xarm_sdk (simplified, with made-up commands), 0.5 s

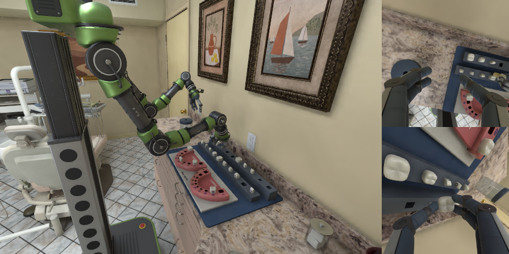R 649 -49 121, 13 65 -75, -58 66 48, 23, tips 0 -20 145, 12 20 147, -12 20 147. L 635 223 267, 26 0 -97, 13 -99 4, 52, tips 0 35 145, 12 -34 147, -12 -34 147. Base. Camera 108 -921 634, 35 86 -37, 93 -38 1
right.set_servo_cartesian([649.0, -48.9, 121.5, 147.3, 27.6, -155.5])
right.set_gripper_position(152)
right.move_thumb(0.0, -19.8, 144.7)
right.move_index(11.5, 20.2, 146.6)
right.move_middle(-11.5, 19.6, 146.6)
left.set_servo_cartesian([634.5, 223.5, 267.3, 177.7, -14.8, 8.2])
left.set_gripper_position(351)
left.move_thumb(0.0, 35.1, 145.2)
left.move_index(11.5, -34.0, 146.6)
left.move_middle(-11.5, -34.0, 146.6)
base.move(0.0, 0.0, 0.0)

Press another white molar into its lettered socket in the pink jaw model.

right.set_servo_cartesian([607.0, -28.8, 124.9, 119.8, 15.7, -203.1])
right.set_gripper_position(50)
right.move_thumb(0.0, -2.6, 138.2)
right.move_index(11.5, 6.2, 141.6)
right.move_middle(-11.5, 3.9, 141.6)
left.set_servo_cartesian([634.4, 223.6, 267.3, 177.8, -14.8, 8.2])
left.set_gripper_position(352)
left.move_thumb(0.0, 36.1, 145.3)
left.move_index(11.5, -34.3, 146.0)
left.move_middle(-11.5, -34.3, 146.0)
base.move(0.0, 0.1, 0.0)
